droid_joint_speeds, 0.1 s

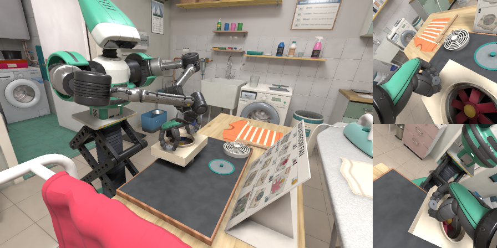R joints 101 22 -102 73 123 -105 -131, 456 -93 133, 0 0 -100, -100 -4 0, 22, tips 15 28 124, 24 65 126, 7 65 126, -10 40 66, -21 39 59. L joints 112 25 -112 109 78 -103 149, 454 104 133, 0 0 -100, -39 -92 0, 22, tips 15 -28 125, 23 -66 125, 6 -65 126, -10 -40 66, -22 -39 60. Torso joints 235. Base. Camera 813 -636 498, -43 82 -38, 87 48 5

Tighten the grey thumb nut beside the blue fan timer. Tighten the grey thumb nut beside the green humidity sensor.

[-0.08, 0.29, 0.13, 0.13, 0.21, 0.35, 0.75, 1.00, 0.015, 0.154, -0.059, -0.005, -0.083, -0.024, -0.005, -0.084, -0.029, 0.001, 0.008, -0.021, -0.001, 0.000, -0.010, 0.11, 0.22, -0.09, 0.41, -0.45, 0.32, -0.67, 0.94, 0.000, -0.012, -0.009, 0.001, -0.024, -0.003, 0.000, 0.019, -0.006, 0.000, 0.000, 0.000, 0.000, 0.000, 0.000, 0.000, 0.000, 0.000, 0.00]
